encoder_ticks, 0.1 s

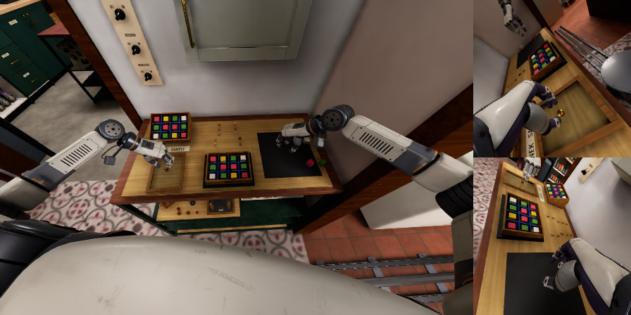R joints 68 41 -78 92 89 -54 -25, 565 -101 133, 0 0 -100, 35 94 0, 18, tips 15 24 125, 15 70 126, 6 43 74, -10 40 66, -22 39 59. L joints 0 66 -9 96 100 -71 -72, 422 396 69, 0 0 -100, -29 96 0, 25, tips 14 -27 124, 24 -67 125, 7 -67 126, -10 -40 66, -21 -39 60. Torso joints 781. Base. Camera 121 14 643, 57 11 -81, 20 -98 0
2822,2519,1163,3096,3059,1438,1758,18,15,24,125,15,70,126,6,43,74,-10,40,66,-22,39,59,2048,2800,1951,3146,3187,1246,1233,25,14,-27,124,24,-67,125,7,-67,126,-10,-40,66,-21,-39,60,781,0,0,2048

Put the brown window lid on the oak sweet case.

2822,2518,1163,3096,3059,1437,1758,17,15,24,125,15,69,125,6,43,74,-10,40,66,-21,39,59,2048,2793,1946,3137,3183,1248,1224,26,15,-27,124,24,-68,125,7,-67,126,-10,-40,66,-21,-39,60,781,0,0,2048
